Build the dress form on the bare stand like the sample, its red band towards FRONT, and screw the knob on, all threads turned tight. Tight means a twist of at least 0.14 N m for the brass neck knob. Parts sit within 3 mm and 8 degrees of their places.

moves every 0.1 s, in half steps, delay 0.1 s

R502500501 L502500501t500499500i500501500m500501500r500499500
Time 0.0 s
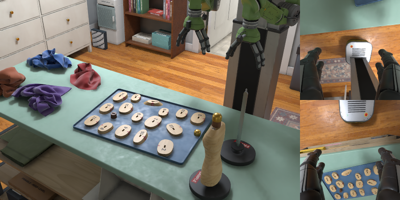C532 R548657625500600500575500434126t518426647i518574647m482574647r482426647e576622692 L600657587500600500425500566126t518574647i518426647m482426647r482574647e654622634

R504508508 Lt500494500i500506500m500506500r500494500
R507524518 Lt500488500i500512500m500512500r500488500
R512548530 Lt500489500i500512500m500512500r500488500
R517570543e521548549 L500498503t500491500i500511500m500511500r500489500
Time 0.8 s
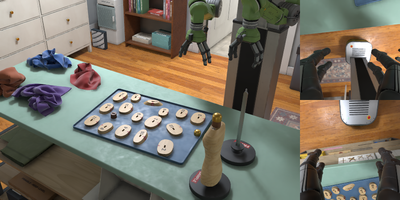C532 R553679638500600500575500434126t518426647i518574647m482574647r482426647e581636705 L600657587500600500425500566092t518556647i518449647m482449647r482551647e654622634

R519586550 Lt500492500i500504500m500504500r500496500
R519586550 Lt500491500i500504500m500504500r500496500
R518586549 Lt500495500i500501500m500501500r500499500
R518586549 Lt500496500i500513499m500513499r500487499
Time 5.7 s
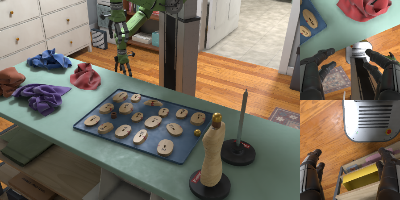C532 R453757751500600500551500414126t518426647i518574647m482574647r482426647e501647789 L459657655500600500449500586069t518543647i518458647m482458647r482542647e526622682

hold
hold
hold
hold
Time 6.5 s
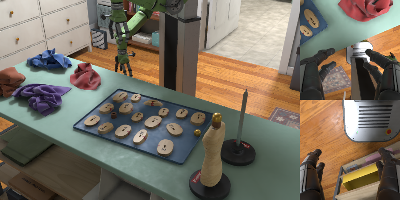C532 R454757750500600500551500414126t518426647i518574647m482574647r482426647e501647789 L460658653500600498449502586069t518543647i518458647m482458647r482542647e526623682

L507510468482494497500e502506501
L506510459478494496500e504502501
L507510452474494498500e504504501
L506506446468494498500e504510501
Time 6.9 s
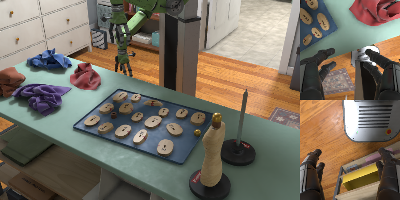C532 R454757750500600500551500414126t518426647i518574647m482574647r482426647e501647789 L461660646503599486446514583069t518543647i518458647m482458647r482542647e526624682

L504504440464492498500e504514501
Re502500501 L501498433460492499500e504516501
Re500496500 L497492429456494504500e506518502
Re498496499 L491484427454496507500e509518502
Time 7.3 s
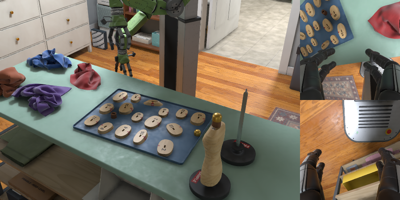C532 R454757750500600500551500414126t518426647i518574647m482574647r482426647e501648789 L462660632506592462442534574069t518543647i518458647m482458647r482542647e526626682

Re498496499 L484478429451498511500e509518502
Re498496499 L475470430448500515500e509520502
L466462436445504518500e509518502
Re502500501 L456454446446508521500e510520503
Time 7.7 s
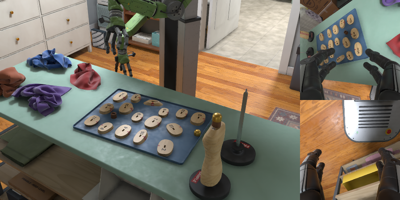C532 R454757750500600500551500414126t518426647i518574647m482574647r482426647e501647789 L458655615501573432437553556069t518543647i518458647m482458647r482542647e528630682

Re500498500 L446446458446514527500e510524503
Re498496499 L436442471450522529500e513522503
Re498496499 L427438487450528532500e513522503
Re498496499 L420438506453534535500e513522503
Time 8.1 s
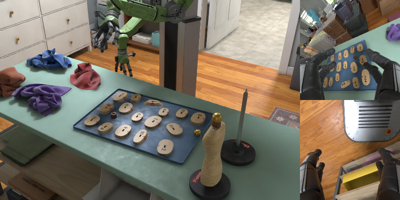C532 R454757750500600500551500414126t518426647i518574647m482574647r482426647e501647788 L446643605483541410430559540069t518543647i518458647m482458647r482542647e529634683

Re498496499 L413436524458540538500e512522501
Re498496499 L414432540462544539500e510520503
Re498496499 L416434554467548540500e509520502
Re498496499 L420438567472554539500e506520502
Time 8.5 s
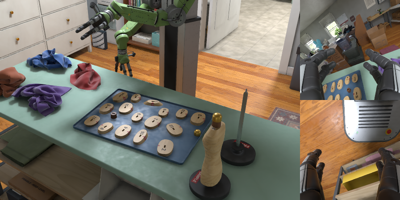C532 R454757750500600500551500414126t518426647i518574647m482574647r482426647e500646788 L427628609452503412426552542069t518543647i518458647m482458647r482542647e530639683

L425442578478558536500e503518502
L434448583486560532500
Re502500501 L442460582492560524500e496516502
L450472578498558516500
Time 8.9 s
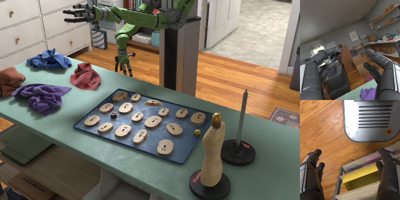C532 R454757750500600500551500414126t518426647i518574647m482574647r482426647e500646788 L410615626425475439435541564069t518543647i518458647m482458647r482542647e530643683

L458492571504554505500
Re500498500 L463506565507550498500e490512500
L468522558509546489500
L472542549513540480500
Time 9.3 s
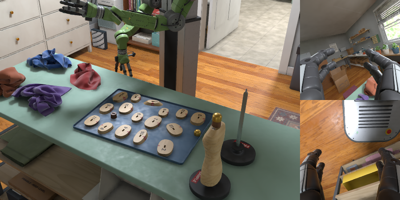C532 R454757750500600500551500414126t518426647i518574647m482574647r482426647e500646788 L399612643409470472462536585069t518543647i518458647m482458647r482542647e529645683

L478552541515534474500
L485560529517528468500
L492566517520520465500
L500570507520512465500
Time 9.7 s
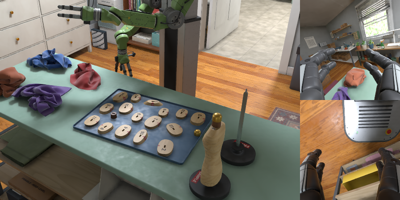C532 R454757750500600500551500414126t518426647i518574647m482574647r482426647e500646788 L394624652401490494492530595069t518543647i518458647m482458647r482542647e527641682

L504568498518506463500
L509566492518500463500
L514562485517496465500
L516558482516492469500
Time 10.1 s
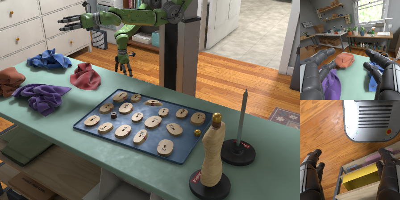C532 R454757750500600500551500414126t518426647i518574647m482574647r482426647e500646788 L394640653401517500503516599069t518543647i518458647m482458647r482542647e527633682

L517552481515490471500
L519546479512490474500
L519538479510490477500
L517532481507490480500
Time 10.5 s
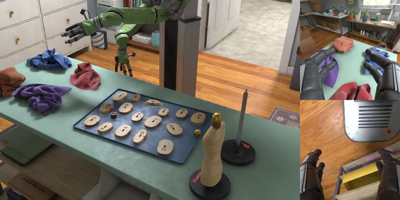C532 R454757750500600500551500414126t518426647i518574647m482574647r482426647e500646788 L398652648408538497499505600069t518543647i518458647m482458647r482542647e526629682

L515524484507490485500
L511516489505492491500
L508512493503494492500
hold
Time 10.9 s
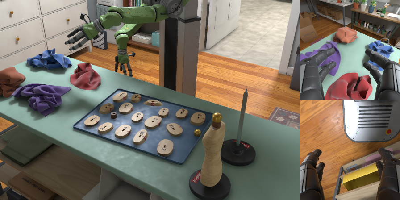C532 R454757750500600500551500414126t518426647i518574647m482574647r482426647e500646788 L401658644413548493492500600069t518543647i518458647m482458647r482542647e525627682

hold
hold
R500502500 L500502500
R500510500e500510500 L500510500e500510500
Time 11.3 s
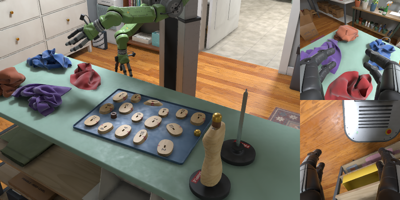C532 R454757750500600500551500414126t518426647i518574647m482574647r482426647e500646788 L402659644414550492491500600069t518543647i518458647m482458647r482542647e525626682

R500522500e502524501 L501522498e500524500
R500534500e502536501 L500534500e500536500
R500542500e498542499 L500542500e500542500
R500552500e495546496 L500552500e500546500
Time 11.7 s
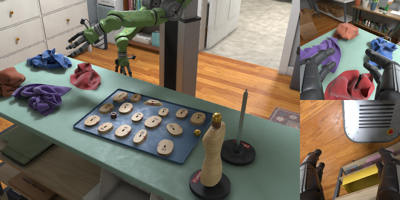C532 R454763750500600500551500414126t518426647i518574647m482574647r482426647e500651788 L402665644414550492491500600069t518543647i518458647m482458647r482542647e525631682

R500552500e497546498 L500550500e500546500
R500546500e500544500 L500544500e500544500
R500542500e502544501 L502542501e500544500
R500544500e500544500 L502544501e502544501
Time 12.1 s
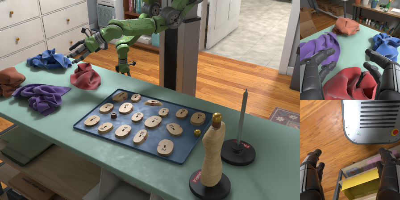C532 R453774750500600500551500414126t518426647i518574647m482574647r482426647e499661787 L402676644414550492491500600069t518543647i518458647m482458647r482542647e525641682

R503544500e500542500 L500544500e500544500
R501540498e500542500 L500542500e500542500
R500538500e502542501 L501540498e500542500
R500540500e502542501 L503540500e500542500
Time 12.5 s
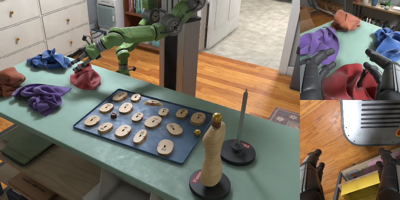C532 R454783750500600500551500414126t518426647i518574647m482574647r482426647e499670787 L402686644414550492491500600069t518543647i518458647m482458647r482542647e525650682

R500544500e500542500 L502542501e500544500
R500542500e500542500 L500542500e500542500
R500540500e500542500 L500540500e500542500
R500536500e503540502 L500536500e500540500
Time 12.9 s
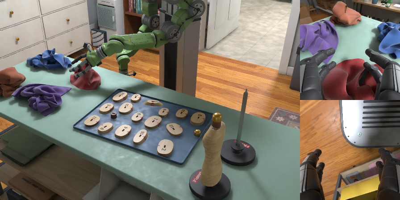C532 R454793750500600500551500414126t518426647i518574647m482574647r482426647e499680787 L402695644414550492491500600069t518543647i518458647m482458647r482542647e525660682

R500526500e506534505 L500526500e500534500
R502514501e505520504 L502512501e500520500
hold
hold
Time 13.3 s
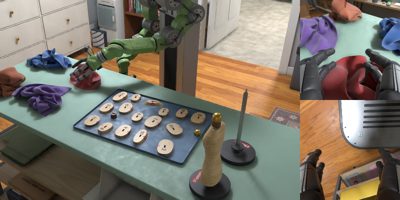C532 R454798750500600500551500414126t518426647i518574647m482574647r482426647e500687788 L402700644414550492491500600069t518543647i518458647m482458647r482542647e525667682

R500500500 L500502500
hold
hold
Le500506500
Re502502501 Le500522500
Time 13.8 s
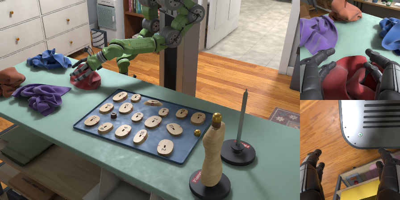C532 R454798750500600500551500414126t518426647i518574647m482574647r482426647e500687788 L402700644414550492491500600069t518543647i518458647m482458647r482542647e525667682

Re500498500 Le500532500
hold
L500498493
L497492478500498500500
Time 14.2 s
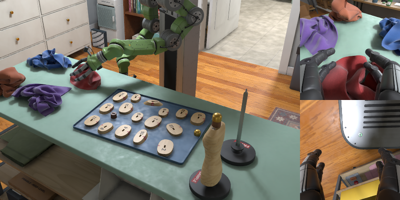C532 R454798750500600500551500414126t518426647i518574647m482574647r482426647e500687788 L402700644414550492491500600069t518543647i518458647m482458647r482542647e525671682

L493484454500494500500
L486476426500492500500
L485472408500490500500
L500500500500500500500
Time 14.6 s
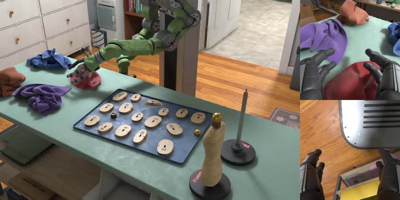C532 R454798750500600500551500414126t518426647i518574647m482574647r482426647e500687788 L399696631414550489487499599069t518543647i518458647m482458647r482542647e520671679

hold
hold
hold
hold
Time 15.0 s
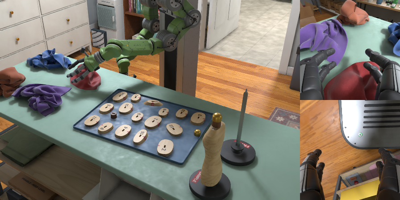C532 R454798750500600500551500414126t518426647i518574647m482574647r482426647e500687788 L400696634414550489488500599069t518543647i518457647m482457647r482542647e520671679

L498498499
L487486500500502500500e489502494
Re502500501 L476468499e475506486
L460448489498502499500e456494476
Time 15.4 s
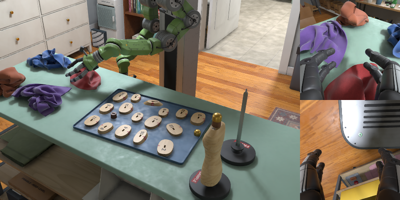C532 R454798750500600500551500414126t518426647i518574647m482574647r482426647e500687788 L398694634414550490488499599069t518543647i518457647m482457647r482542647e519671678

L447432477e440482466
Re500498500 L446430458e432488460
L457436441500498500500e437484457
L480448424500494500500e455478460
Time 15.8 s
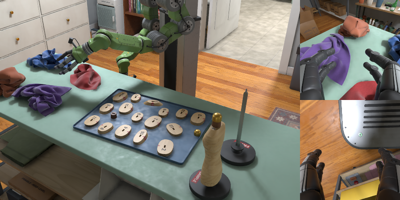C532 R454798750500600500551500414126t518426647i518574647m482574647r482426647e500687788 L387681627414550490489500599069t518543647i518457647m482457647r482542647e507669672

L504462412500490500500e472482464
L525474408500486500500
L538482411500486500500
L549488414500488500500
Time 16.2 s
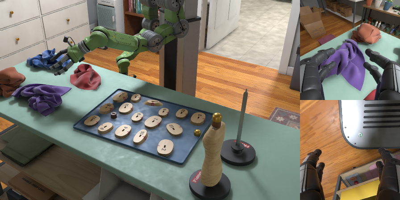C532 R454798750500600500551500414126t518426647i518574647m482574647r482426647e500686788 L388673608415550484481500598069t518543647i518457647m482457647r482542647e500665663

L553492417499488502500
L561496421499488502500
L566498427500488500500
L571498428500488500500
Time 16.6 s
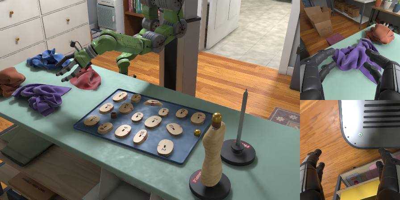C532 R454798750500600500551500414126t518426647i518574647m482574647r482426647e500686788 L401672589416550477473500596069t518543647i518457647m482457647r482542647e502665658

L571498431498488499500
L574498433498488499500
L577500436500488500500
L581502441500488500500
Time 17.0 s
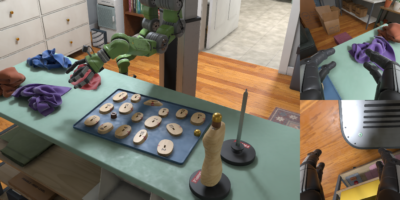C532 R454798750500600500551500414126t518426647i518574647m482574647r482426647e500686788 L417672574419550470465500594069t518543647i518457647m482457647r482542647e506664655

L583502445500488500500
L585502449500486500500
L586504450498486499500
L589504457498488499500
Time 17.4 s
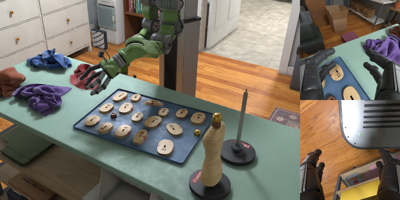C532 R454798750500600500551500414126t518426647i518574647m482574647r482426647e500686788 L435673561422550462456500590069t518543647i518457647m482457647r482542647e511665653

L591508464500488500500
L594508466500488500500
L594508469500488500500
L595512475500488500500
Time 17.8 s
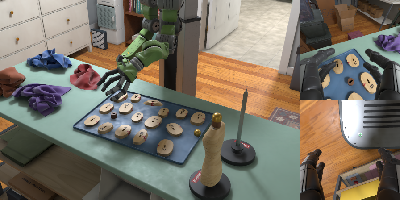C532 R454798750500600500551500414126t518426647i518574647m482574647r482426647e500686788 L456675552426550455449500586069t518543647i518457647m482457647r482542647e517665653

L594516479501488498500
L595516482498486499500
L595520485498486499500
L594526489500486500500
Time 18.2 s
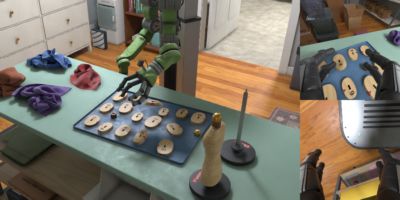C532 R454798750500600500551500414126t518426647i518574647m482574647r482426647e500686788 L477678547430550448440500580069t518543647i518457647m482457647r482542647e522666654

L592530492500486500500
L574528496500488500500
L554524499501490498500
L536516500
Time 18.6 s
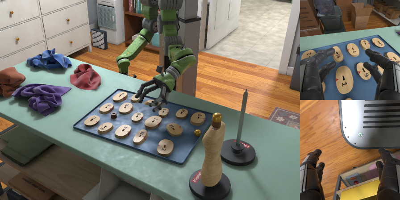C532 R454798750500600500551500414126t518426647i518574647m482574647r482426647e500686788 L495685545435550442433500575069t518543647i518457647m482457647r482542647e526669656

L521508499498496499500
L510502500
hold
hold
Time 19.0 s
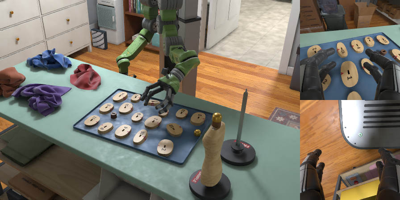C532 R454798750500600500551500414126t518426647i518574647m482574647r482426647e500686788 L500687545437550441432500573069t518543647i518457647m482457647r482542647e527670657

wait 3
L499498502
hold
hold
L500524500500498500500
L500548500
L500558500
